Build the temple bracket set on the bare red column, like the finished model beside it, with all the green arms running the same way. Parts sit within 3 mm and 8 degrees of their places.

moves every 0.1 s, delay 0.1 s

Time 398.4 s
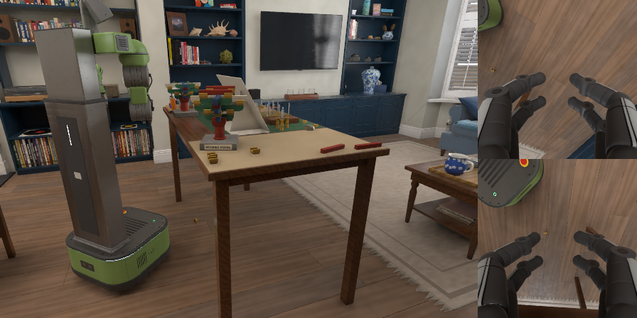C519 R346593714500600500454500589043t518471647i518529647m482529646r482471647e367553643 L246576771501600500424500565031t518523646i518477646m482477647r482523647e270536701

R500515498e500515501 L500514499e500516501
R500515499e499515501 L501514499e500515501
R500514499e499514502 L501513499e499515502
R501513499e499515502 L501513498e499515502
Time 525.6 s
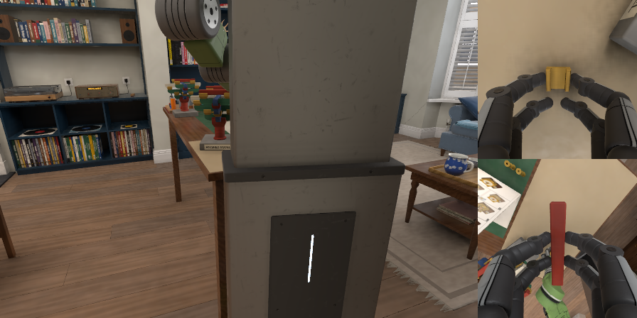C519 R561488554500600500581500441013t518487647i518515646m482514646r482485646e569448481 L521578513500600500461500592026t518521646i518480646m482488644r482512644e492500442

hold
L499489499
L498477500500499500500
L496462501500497500500
L493451502500495500500
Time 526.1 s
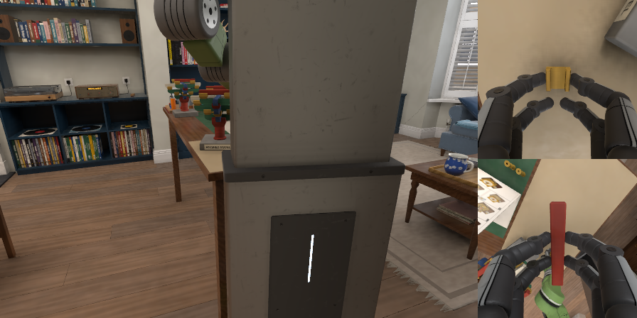C519 R561488554500600500581500441013t518487647i518515646m482514646r482485646e569448481 L521571513500600500460500592026t518521646i518480646m482488644r482512644e491498441

L490443504500493500500
Re500501502 L488440506499492500500e498476508
L487439508499492500500
L486439510500492501500
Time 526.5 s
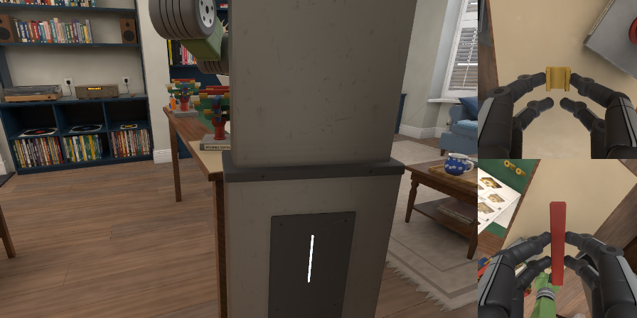C519 R561487554500600500580500441013t518487647i518515646m482514646r482485646e569448481 L516547515501600500451500587026t518521646i518480646m482488644r482512644e490489443

L484441511499492501500
L483441514499492500500
L481442516499492500500
L480444517500492500500
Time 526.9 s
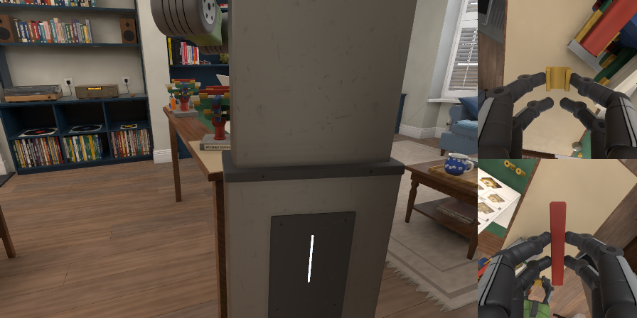C519 R561488554500600500581500441013t518487647i518515646m482514646r482485646e569449481 L510522521500600500441500581026t518521646i518480646m482488644r482512644e489476450

L482449516500493501500
L485457513500494501500
L488468509500496500500
L491479506500497500500
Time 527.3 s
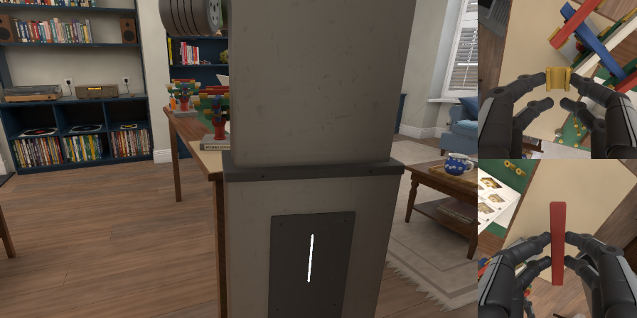C519 R561488554500600500581500441013t518487647i518515646m482514646r482485646e569449481 L504503528500600500434500575026t518521646i518480646m482488644r482512644e488465456

L496489502
hold
hold
hold
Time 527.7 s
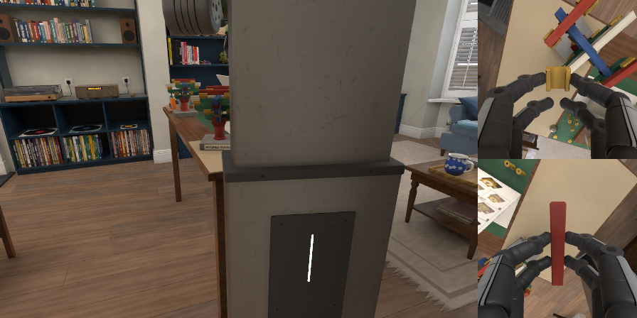C519 R561488554500600500581500441013t518487647i518515646m482514646r482485646e569449481 L502498530500600500432500573026t518521646i518480646m482488644r482512644e488460458

B500501499
B499505496
B498510491
L498499498 B498515486
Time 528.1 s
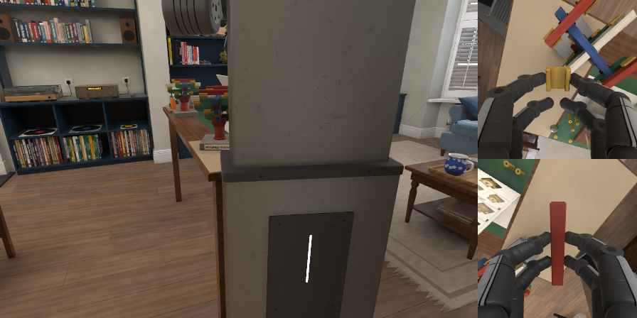C519 R562488554499600500580500440013t518487647i518515646m482514646r482485646e568449479 L502498530500600500433500574026t518521646i518480646m482488644r482512644e486460458

B497520482
B496525477
B496529473
B496534468
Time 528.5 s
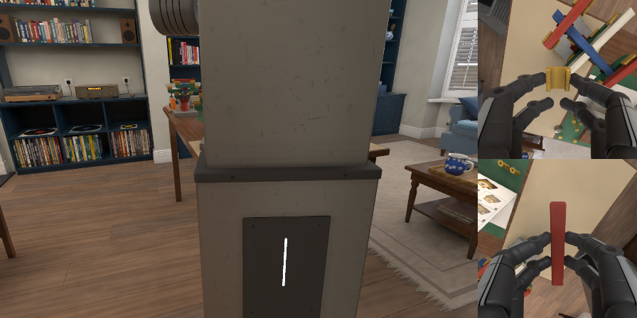C519 R562488548500600500576500434013t518487647i518515646m482514646r482485646e564449474 L501498529500600500438500579026t518521646i518480646m482488644r482512644e481460458

B495538464
B494543460
B494546458
B494550454
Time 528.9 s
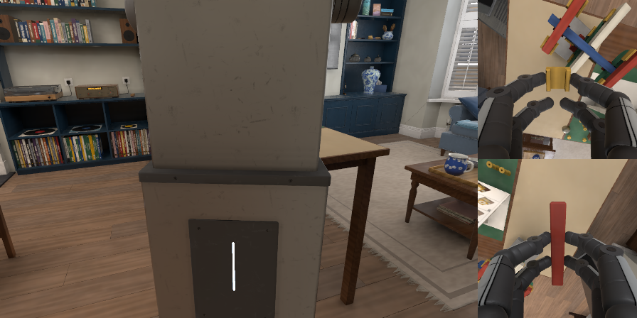C519 R562488541499600500569500427013t518487647i518515646m482514646r482485646e558449468 L500498528500600500446500584026t518521646i518480646m482488644r482512644e474460459

B494553450
B493557447
B493560445
B493562443
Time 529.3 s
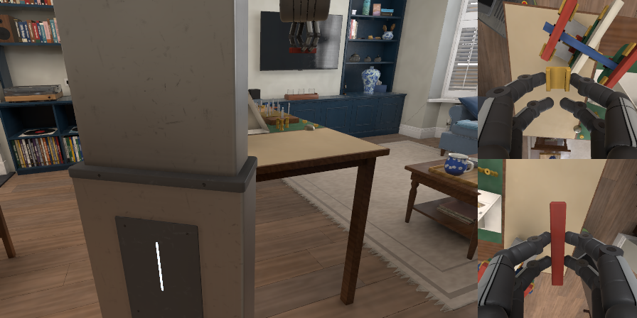C519 R561488528500600500555500416013t518487647i518515646m482514646r482485646e542449456 L497498526500600500462500592026t518521646i518480646m482488644r482512644e458460463

B493564440
B493566438
B493568438
Rt500511495r500511496 B493569437
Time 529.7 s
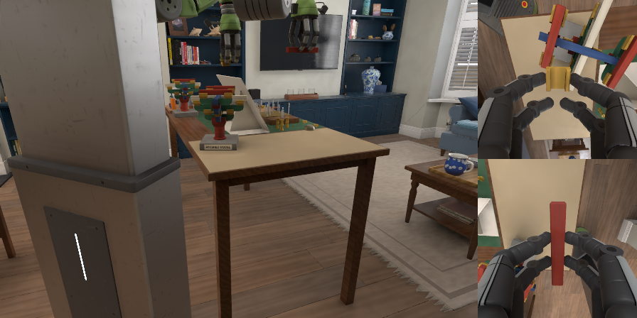C519 R557488515500600500539501408013t518487647i518515646m482514646r482485646e526449448 L494498524500600500479500598026t518521646i518480646m482488644r482512644e444460470

B492569435
B492569435
B493570436
B493570436
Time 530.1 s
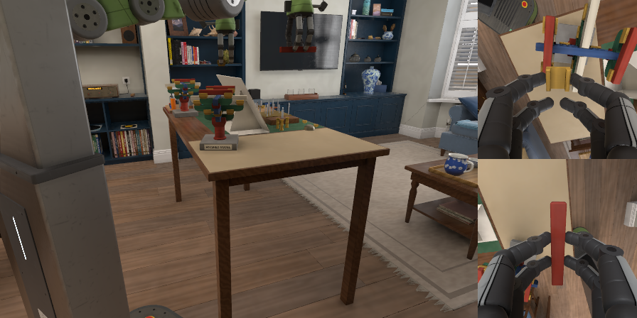C519 R550488501500600500520501402013t519487646i518516646m482515646r482485646e506449442 L490498523500600500499500600026t518521646i518480646m482488644r482512644e431460480

B493568436
B493566438
B493565440
B492564441
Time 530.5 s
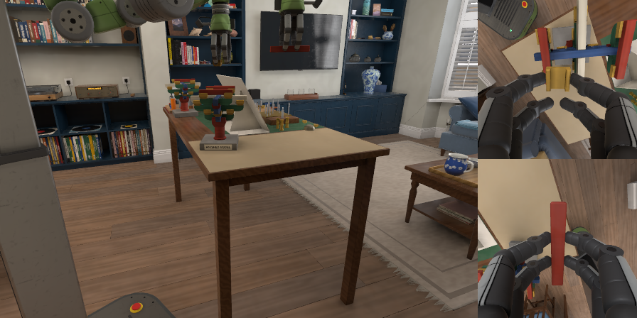C519 R541488491500600500501500400013t519487646i518516646m482515646r482485646e487449440 L486498524500600500518500598026t518521646i518480646m482488644r482512644e420460491

B493561443
B493559445
B493556448
B493553451
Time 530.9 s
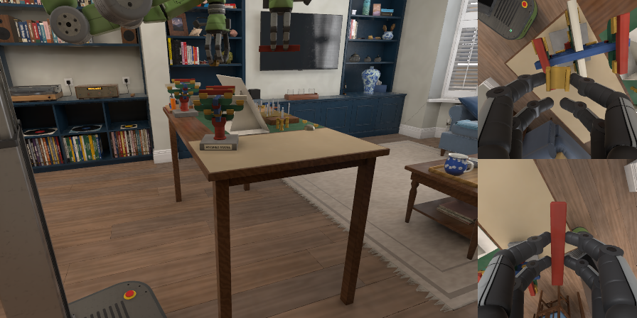C519 R532488482500600500484500401013t519487646i518516646m482515646r482485646e470449441 L483498524500600500534500594026t518521646i518480646m482488644r482512644e413460503

B494549455
B495545458
B495541462
B495537466
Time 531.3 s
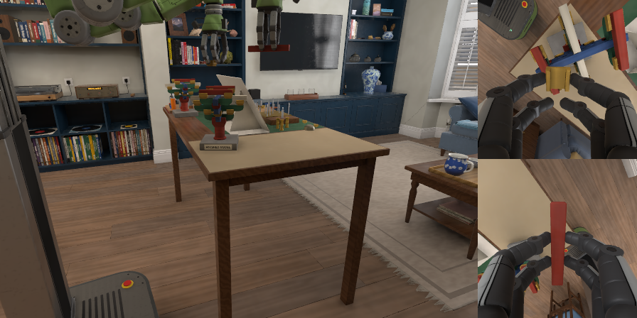C519 R523488478500600500472500404013t519487646i518516646m482515646r482485646e457449444 L480498525500600500546500589026t518521646i518480646m482488644r482512644e408460513

B495533470
B496528474
B497523478
B498518483
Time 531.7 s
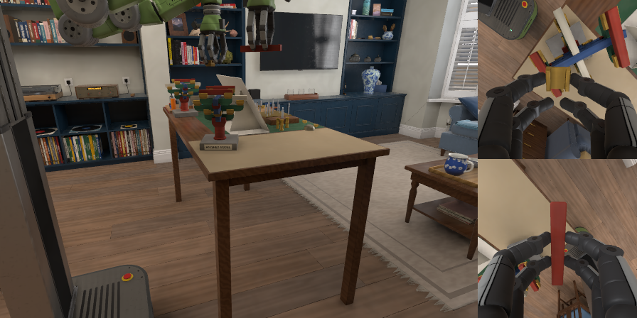C519 R518488475500600500464500407013t519487646i518516646m482515646r482485646e449449447 L479498526500600500553500585026t518521646i518480646m482488644r482512644e406460520

B498513488
B498508492
hold
hold
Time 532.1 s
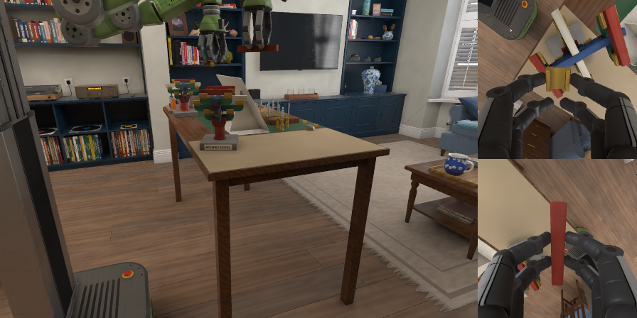C519 R516488474500600500462500408013t519487646i518516646m482515646r482485646e447449448 L479498526500600500555500583026t518521646i518480646m482488644r482512644e405460522

hold
hold
hold
hold
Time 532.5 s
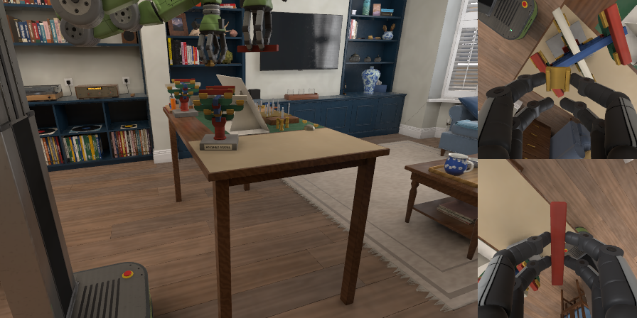C519 R517488473500600500462500408013t519487646i518516646m482515646r482485646e447449448 L479498525500600500555500584026t518521646i518480646m482488644r482512644e405460522

hold
B502501502
B506504506
Lt500492498i500509498 B512507511
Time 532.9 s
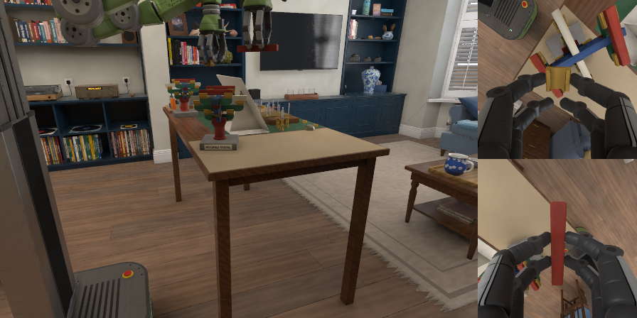C519 R517488475500600501462501407013t519487646i518516646m482515646r482485646e448449450 L479498527500600500554500584026t518521646i518480646m482488644r482512644e406460523

B517510516
B521512520
B525515524
B529518528
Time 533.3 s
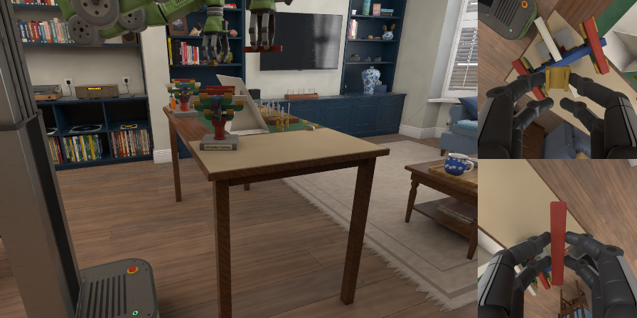C519 R523488493500600500468500405013t519487646i518516646m482515646r482485646e455449463 L482498542500600500549500587026t518520646i518479647m482488644r482512644e409460534

Lt500495498i500509497 B532520532
Li500509498m500499501r500501501 B535522535
Li500508498 B539525538
Li500509497r500501500 B542527541
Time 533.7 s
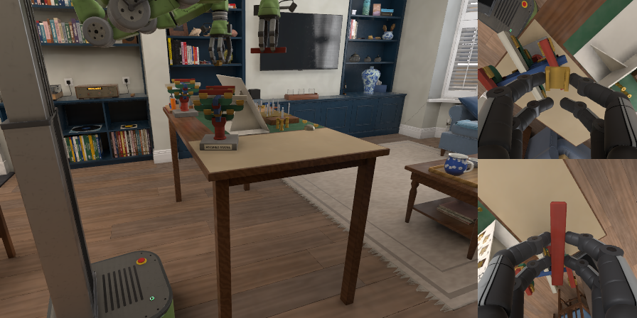C519 R530488525500600501478501402013t519487646i518516646m482515646r482485646e465449488 L484498569500600500540500592026t518520646i518479647m482487644r482512644e412460554

B544528545
B546529547
B548531548
Lt500493498i500509498m500502499r500499500 B550532549
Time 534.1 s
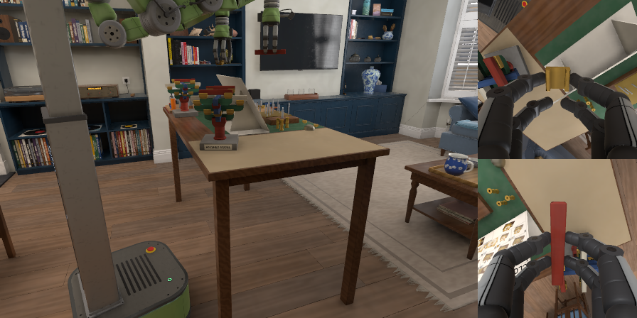C519 R534488569500600500492500400013t519487646i518516646m482515646r482485646e475449523 L482498606500600500527500596026t518521646i518479646m482487645r482513644e413460581

B551533550
B551533551
Li500510497r500499500 B551533551
B551533551
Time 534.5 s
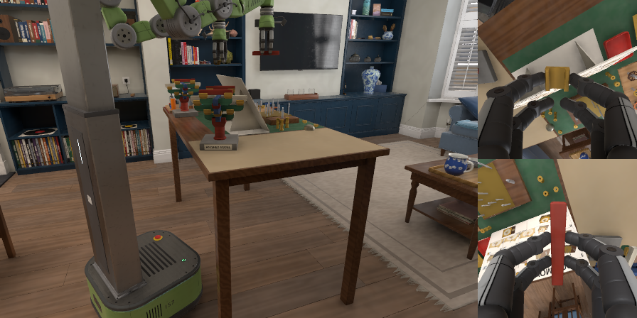C519 R532488611500600500505500400013t519487646i518516646m482515646r482485646e480449553 L476498641500600500514500599026t518520646i518479647m482488644r482512644e411460603

B551533550
Lt500495498i500509497m500499500r500501500 B550532549
Li500508498 B548531548
Lm500498501 B546529546
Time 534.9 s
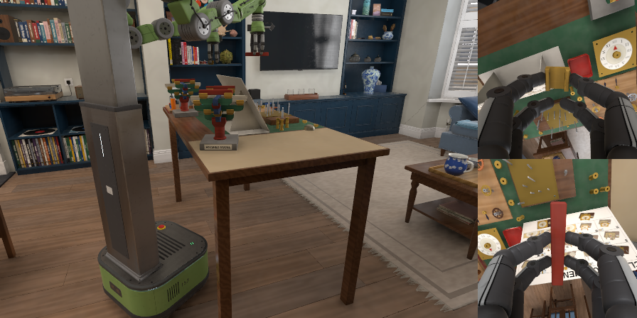C519 R523488658500600500520500402013t519487646i518516646m482515646r482485646e480449593 L463498679500600500499500600026t518520646i518479647m482488644r482512644e405460631

Li500509497m500499500 B544528544
Lt500494498i500510497m500501500r500499500 B542526542
B539524539
Lt500493498 B535522535
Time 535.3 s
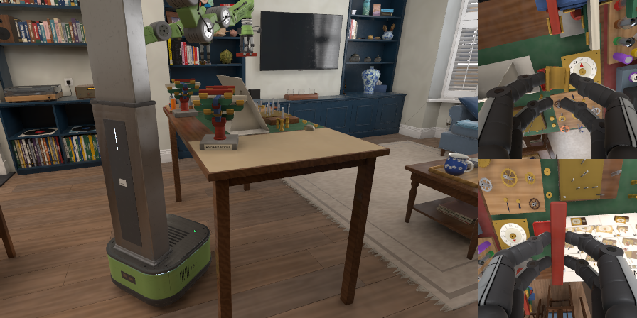C519 R508488701500600500534500406013t519487646i518516646m482515646r482485646e474449634 L445498713500600500484500599026t518521646i518479647m482488644r482512644e394460660

B532520531
B528517527
B524515524
B520512520
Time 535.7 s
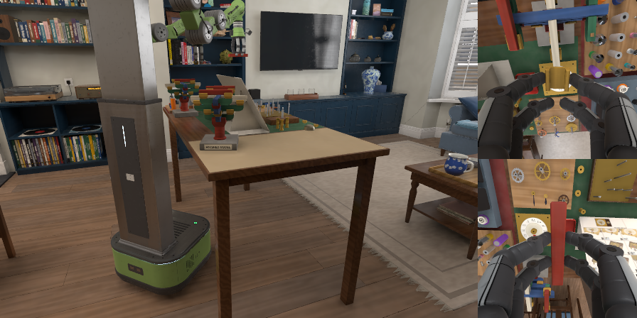C519 R496488725500600500542500409013t519487646i518516646m482515646r482485646e468449656 L433498732500600500476500597026t518520646i518479647m482488644r482511644e386460675

B515509515
B511506510
B506504506
hold
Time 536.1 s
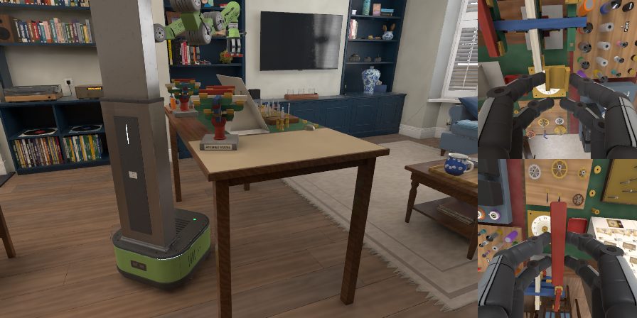C519 R491488734500600500545500411013t519487646i518516646m482515646r482485646e465449664 L427498739500600500472500596026t518520646i518479647m482488644r482511644e382460681

Lt500494498i500509497m500499500r500501500
hold
hold
hold
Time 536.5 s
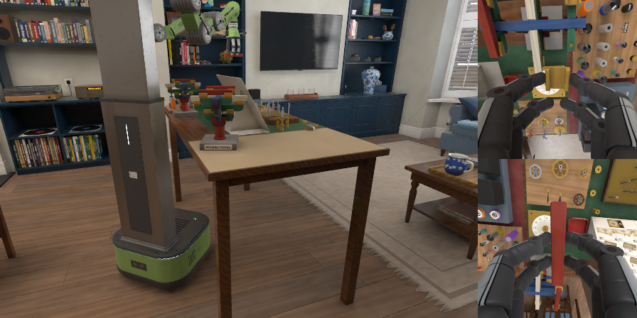C519 R491488733500600500545500411013t519487646i518516646m482515646r482485646e465449664 L427498738500600500472500596026t518520646i518479647m482488644r482512644e382460681

hold
Li500510497m500501500r500499500
hold
hold
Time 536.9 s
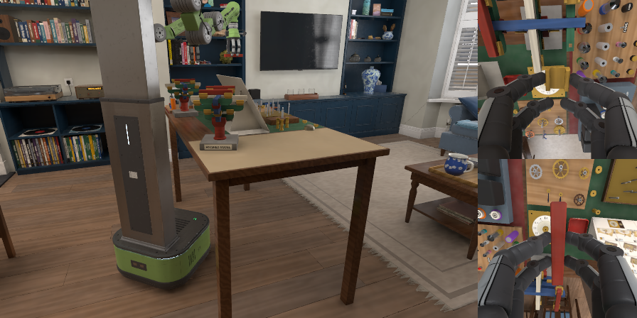C519 R491488734500600500545500411013t519487646i518516646m482515646r482485646e465449665 L427498739500600500472500596026t518520646i518479647m482488644r482512644e382460681

L497508500
L495519504500499500500e498510503
L492529508500498500500
L491534511500497500500
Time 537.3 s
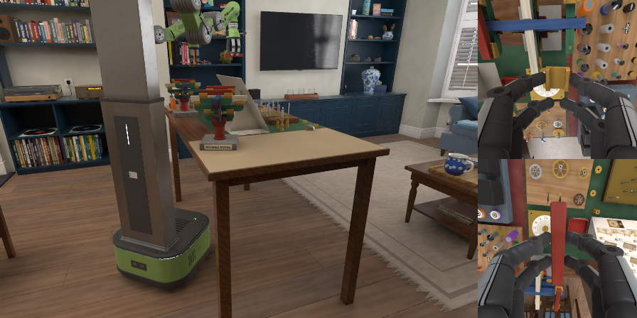C519 R491488734500600500545500411013t519487646i518516646m482515646r482485646e465449665 L426505741500600500471500596026t518520646i518479647m482488644r482511644e381464682

L491535510
L492530508501498500500
L494522505
L496515502501499499500
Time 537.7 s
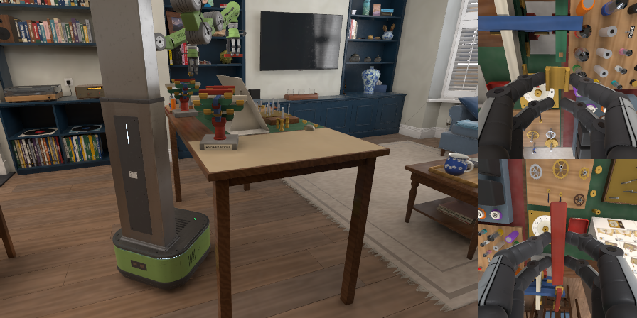C519 R491488734500600500545500411013t519487646i518516646m482515646r482485646e465449664 L423519745499600500468500595026t518520646i518479647m482488644r482511644e380473683

L497507500
hold
hold
hold
L494502498500499500500
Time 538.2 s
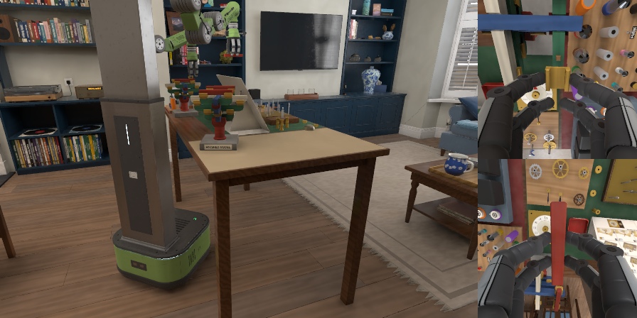C519 R491488734500600500545500411013t519487646i518516646m482515646r482485646e465449665 L422521746500600500468500595026t518520646i518479647m482488644r482511644e380474683

L489505496
L488506495
L491506495
L494506497
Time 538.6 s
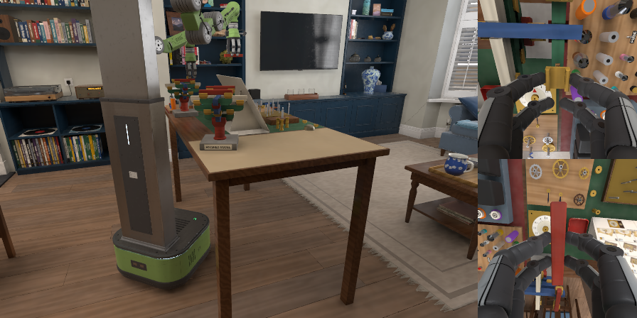C519 R491488734500600500545500411013t519487646i518516646m482515646r482485646e465449664 L419523745500600500467500594026t518520646i518479647m482488644r482511644e377477681

L497505498499500501500
L498505498
L499504499500500500500
hold
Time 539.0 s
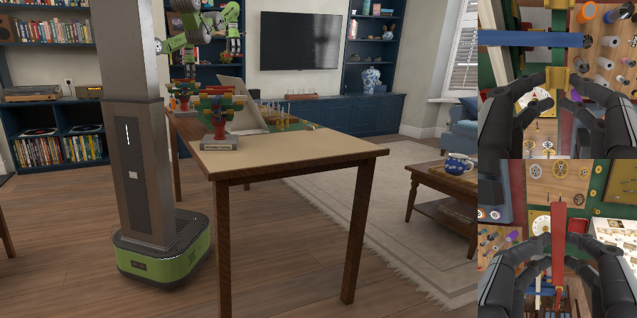C519 R491488734500600500545500411013t519487646i518516646m482515646r482485646e465449665 L418525744499600500467500594026t518520646i518479647m482488644r482511644e377478681

hold
hold
Lt500497499i500505499
Rm501487495 Lt500499500i500501500
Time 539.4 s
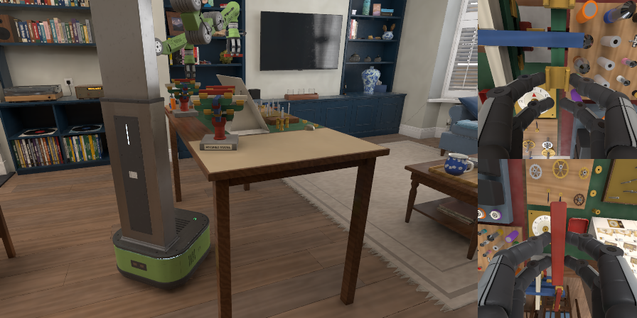C519 R491488734500600500545500411013t519487646i518516646m482515646r482485646e465449665 L418526744500600500467500594026t518521646i518479647m482488644r482511644e376478681

Lt500501500i500499500m500499500r500501500
Lt500502500i500498500m500498500r500502500
Lt500502499i500498499m500497500r500503500
Lt500503500i500497500m500496500r500504500
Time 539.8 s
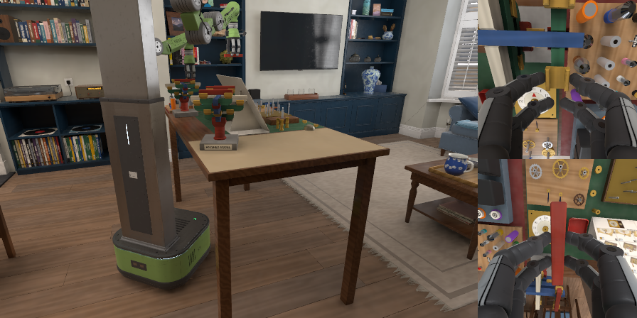C519 R491488734500600500545500411013t519487646i518516646m482514646r482485646e465449665 L418526745500600500467500594030t518523646i518477647m482487644r482512644e377478681

Lt500507501i500493500m500487502r500513502
Lt500506501i500494500m500487502r500514502
Lm500488502r500512502
Lm500493501r500507501
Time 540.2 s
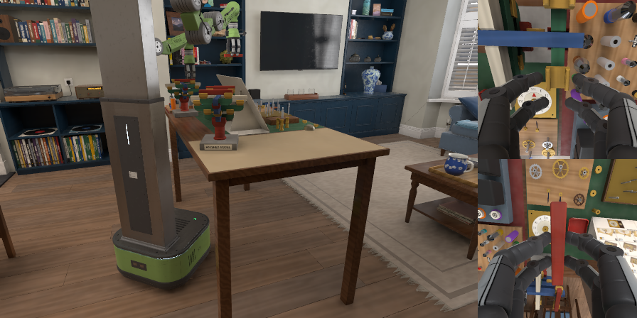C519 R491488734500600500545500411013t519487646i518516646m482514646r482485646e465449665 L418526744500600500467500594040t518528647i518472647m482478645r482522645e377478681

Lm500496501r500504501
hold
hold
hold
R488503498 L497491499500499500500
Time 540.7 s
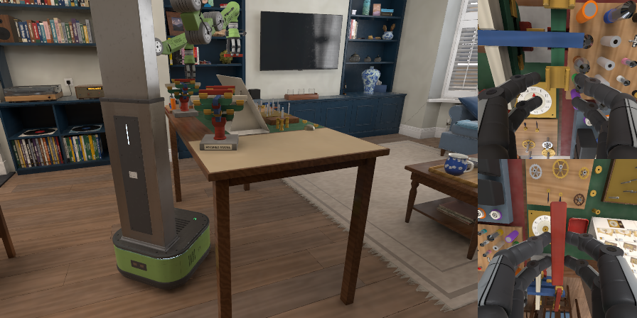C519 R491488734500600500545500411013t519487646i518516646m482514646r482485646e465449665 L418526744500600500467500594043t518529647i518470647m482471647r482529647e377478681

R475507499500501500500 L492482498500498500500
R462511499 L480478498500495500500
R452514498500502500500 L466479498500492500500
R446517498500502500500e476515495 L454483498500489500500e491496499
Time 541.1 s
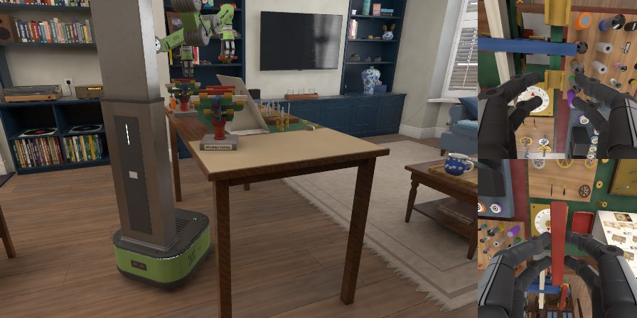C519 R477493735500600500544500410013t519487646i518516646m482514646r482485646e458454663 L410518745500600500460500592043t518529647i518470647m482471647r482529647e373475679

R444518499500502500500 L445488498500487500500
R444518499500502500500e476512497 L442495497500486500500
R444518499500502500500e476512498 L442500497500485500500
R445518499e477514500 L443505496500485500500
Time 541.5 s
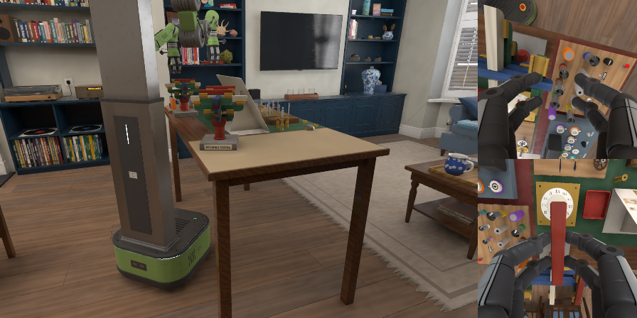C519 R452501736501600500541500409013t519487646i518516646m482514646r482485646e447460661 L386515745501600500442500582043t518529647i518470647m482471647r482529647e362476675

R446519498500502501500e477515501 L443510494499486501500e480502488
R446517499e488507502 L445514493499486501500e482502488
R445518498500502500500 L446517492500486501500
R446519498500502500500 L447520491500486501500
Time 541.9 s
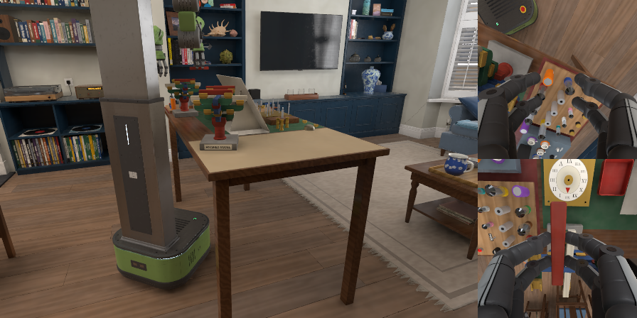C519 R431508737500600500539500408013t519487646i518516646m482514646r482485646e439463662 L365520744501600500428501570043t518529647i518470647m482471647r482529647e355478671

R448517499501502500500 L448518491500487501500
R454515499 L456517492500489501500
R462512498500501501500 L464514493500490501500
R472509498500501501500 L474510494500493501500
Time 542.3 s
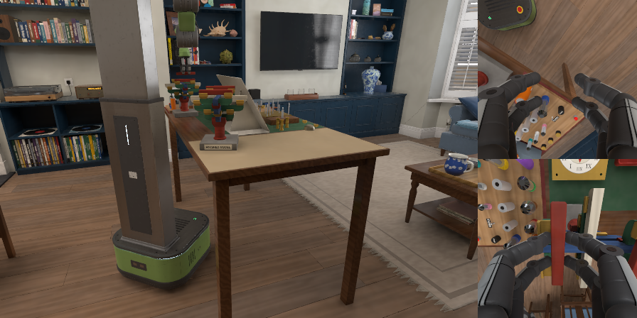C519 R408516738501600499536499407013t519487646i518516646m482514646r482485646e427468664 L342529741501600500416501554043t518529647i518470647m482471647r482529647e348484666

R482505498501501501500e491509504 L483506496500495501500e497502500
R492502499 L492503497
L498500498
hold
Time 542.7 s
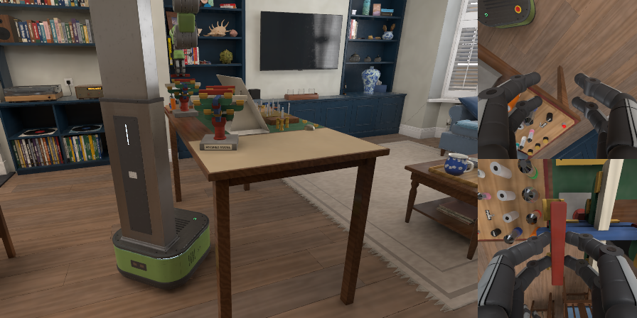C519 R402518738500600500535500407013t519487646i518516646m482514646r482485646e425470665 L337531741500600500413500550043t518529647i518470647m482471647r482529647e347485666

R501499498
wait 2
R501499498 L501499498
L502499498
hold
